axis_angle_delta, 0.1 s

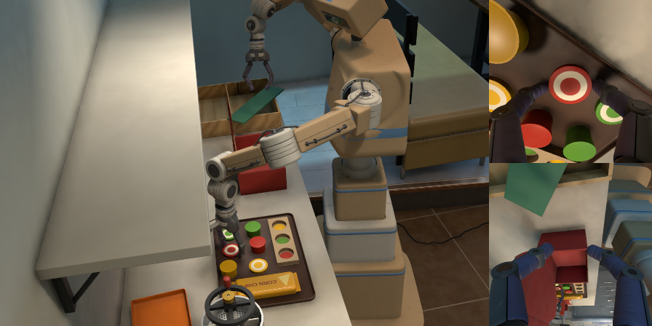R 361 -282 1041, 0 35 -94, -100 1 0, 42, tips 0 -30 146, 0 29 146. L 438 408 840, 0 0 -100, 71 -71 0, 58, tips 0 36 146, 0 -38 147. Base. Camera 206 1691 2049, 10 -82 -57, -99 -6 -9

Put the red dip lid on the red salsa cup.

right position: 0.0 0.0 0.0; gripper: 4.3; thumb: 0.0 0.0 0.1; index: 0.0 0.0 0.0
left position: 0.0 0.0 -0.1; rotation: -0.87 -0.48 0.04 0.1; gripper: 3.8; thumb: 0.0 -0.5 -0.1; index: 0.0 0.7 -0.1
base: 0.0 0.0 0.0
